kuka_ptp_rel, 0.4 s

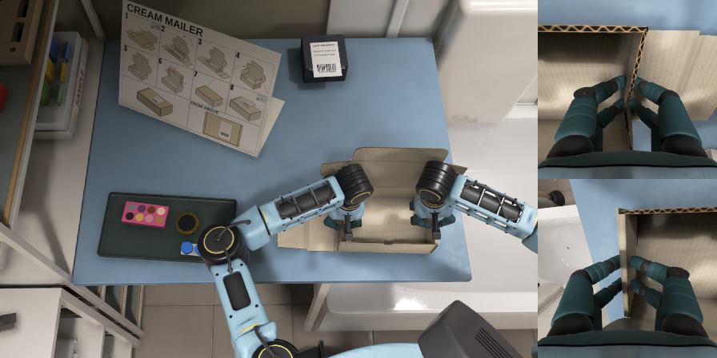R joints 79 29 -82 97 75 -106 -25, 466 -130 918, 1 -23 -97, -1 97 -23, 3, tips 19 -9 128, 19 10 126, -19 10 126, -19 -9 129. L joints 71 30 -77 97 74 -95 -24, 462 86 884, 0 0 -100, -2 100 0, 0, tips 19 7 130, 19 -7 130, -19 -7 130, -19 7 130. Torso joints 674. Base. Camera -14 242 2159, 41 2 -91, 5 -100 0

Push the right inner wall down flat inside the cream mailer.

R: PTP_REL {A1 3.32, A2 -3.90, A3 -6.04, A4 -2.97, A5 0.38, A6 -1.36, A7 1.93}
R: GRIP(0.0)
R: SET_middle({middle_x 0.0, middle_y 1.2, middle_z 0.9})
L: PTP_REL {A1 0.10, A2 -0.17, A3 0.02, A4 -0.18, A5 0.06, A6 -0.11, A7 -0.01}
SET_torso({t1 -0.8})
